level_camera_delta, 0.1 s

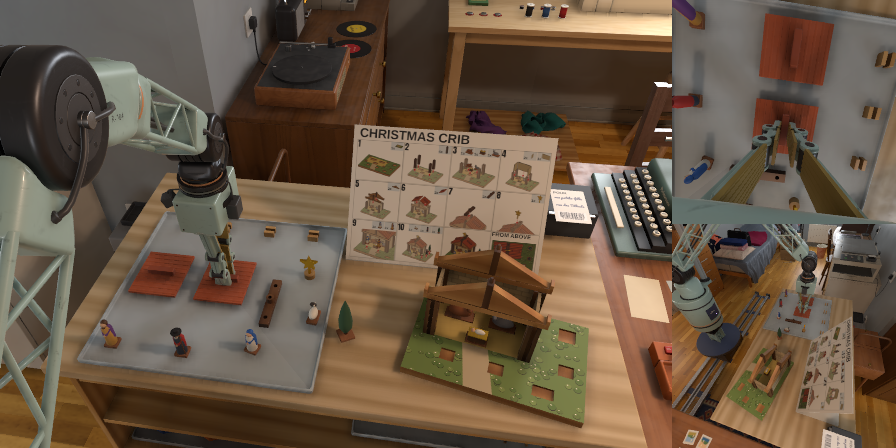R -255 845 789, 0 100 0, 16 0 99, 13. Base. Camera 888, -1 67 74, 100 2 0

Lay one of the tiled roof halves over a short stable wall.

R500497500500500500487 B500500500
